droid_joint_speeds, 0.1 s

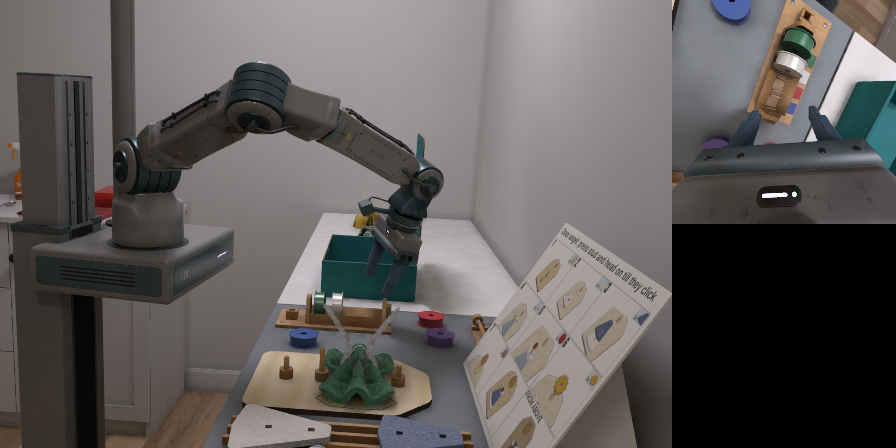R joints 38 65 63 94 -46 75 0, 545 30 98, -32 9 -94, -57 78 27, 70. Torso joints 549. Base. Camera 724 -1275 454, -20 96 -18, 98 21 4

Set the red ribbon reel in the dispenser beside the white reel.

[0.12, 0.08, 0.15, 0.00, -0.13, -0.34, -0.42, 0.36, 0.000, 0.000, 0.000, 0.00]
